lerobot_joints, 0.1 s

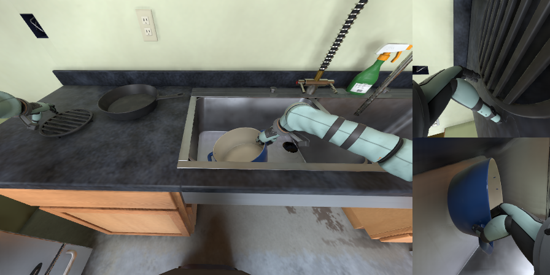R joints 74 64 -61 91 101 -71 -37, 612 -252 835, 39 -36 -85, 5 93 -37, 1, tips 21 38 100, 17 50 105, 3 52 105. L joints 89 82 -97 44 112 -32 -22, 640 688 928, 11 55 -83, -99 10 -7, 81, tips 12 10 103, 18 -89 104, 3 -90 105. Torso joints 169. Camera 200 2 1285, 70 2 -72, 2 -100 -1
{"right_j1.pos": 73.8, "right_j2.pos": 64.3, "right_j3.pos": -60.7, "right_j4.pos": 91.0, "right_j5.pos": 101.2, "right_j6.pos": -71.0, "right_j7.pos": -37.1, "right_grip.pos": 1, "right_thumb_x.pos": 21.5, "right_thumb_y.pos": 38.2, "right_thumb_z.pos": 99.7, "right_index_x.pos": 16.6, "right_index_y.pos": 50.2, "right_index_z.pos": 104.5, "right_middle_x.pos": 3.5, "right_middle_y.pos": 52.5, "right_middle_z.pos": 105.4, "left_j1.pos": 88.9, "left_j2.pos": 81.7, "left_j3.pos": -96.9, "left_j4.pos": 44.5, "left_j5.pos": 112.0, "left_j6.pos": -31.7, "left_j7.pos": -21.8, "left_grip.pos": 100, "left_thumb_x.pos": 12.5, "left_thumb_y.pos": 10.4, "left_thumb_z.pos": 103.3, "left_index_x.pos": 17.7, "left_index_y.pos": -89.3, "left_index_z.pos": 104.1, "left_middle_x.pos": 3.4, "left_middle_y.pos": -89.5, "left_middle_z.pos": 105.2, "t1.pos": 169.0}

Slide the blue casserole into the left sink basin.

{"right_j1.pos": 74.5, "right_j2.pos": 63.9, "right_j3.pos": -61.2, "right_j4.pos": 90.8, "right_j5.pos": 101.3, "right_j6.pos": -72.1, "right_j7.pos": -35.7, "right_grip.pos": 0, "right_thumb_x.pos": 18.6, "right_thumb_y.pos": 63.7, "right_thumb_z.pos": 83.4, "right_index_x.pos": 16.6, "right_index_y.pos": 26.6, "right_index_z.pos": 92.4, "right_middle_x.pos": 4.1, "right_middle_y.pos": 38.5, "right_middle_z.pos": 98.8, "left_j1.pos": 88.7, "left_j2.pos": 81.7, "left_j3.pos": -96.9, "left_j4.pos": 44.4, "left_j5.pos": 112.1, "left_j6.pos": -31.6, "left_j7.pos": -21.9, "left_grip.pos": 100, "left_thumb_x.pos": 12.6, "left_thumb_y.pos": 10.3, "left_thumb_z.pos": 103.4, "left_index_x.pos": 17.8, "left_index_y.pos": -89.0, "left_index_z.pos": 104.3, "left_middle_x.pos": 3.4, "left_middle_y.pos": -89.5, "left_middle_z.pos": 105.3, "t1.pos": 169.1}
